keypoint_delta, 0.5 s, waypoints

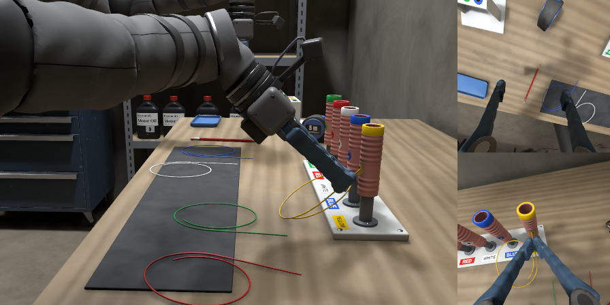R 154 194 580, 71 70 -4, -5 0 -100, 0. L 30 135 1101, 0 100 0, 7 0 -100, 124. Camera 270, 0 26 97, 100 0 0

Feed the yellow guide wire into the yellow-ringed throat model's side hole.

R500502499510489515509489489
